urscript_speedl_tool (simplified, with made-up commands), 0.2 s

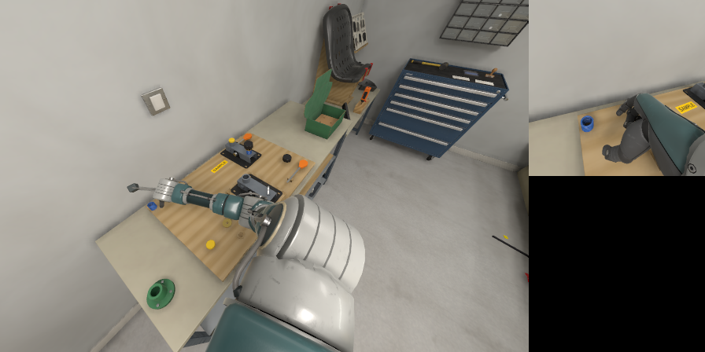R -451 657 442, -42 90 -9, -22 -1 98, 41, tips 15 8 124, 15 85 125, 6 43 74, -10 40 66, -21 39 60. Base. Head -68 49. Camera 751, 0 75 66, 100 0 0

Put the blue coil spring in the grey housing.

speedl(in_tool([0.128, 0.040, 0.072, -0.09, 0.45, 0.27]), a=5)
rq_move(146)
set_thumb([0.000, 0.000, 0.000])
set_index([0.000, 0.000, 0.000])
set_middle([0.000, 0.000, 0.000])
set_ring([0.000, 0.000, 0.000])
set_little([0.000, 0.000, 0.000])
set_base([0.000, 0.000, 0.00])
set_head([0.00, 0.00])
